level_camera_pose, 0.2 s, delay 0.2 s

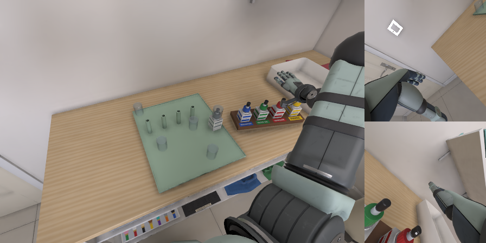R 419 460 569, 1 88 47, 1 -47 88, 25, tips 47 87 62, 23 120 82, 4 129 86, -15 122 81. L -494 395 83, 0 100 0, 54 0 -84, 81, tips 13 10 103, 18 -89 104, 3 -89 105, -11 -90 102. Base. Head -33 48. Camera 599, 0 75 66, 100 0 0
R605615392501588547501453588025t500500500i500500500m500500500r500500500 L376599271500600500554500416081t500500500i500500500m500500500r500500500 B500500500 E500500

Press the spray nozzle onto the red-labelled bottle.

R605632393501588547501453588024m500500499 L377599271
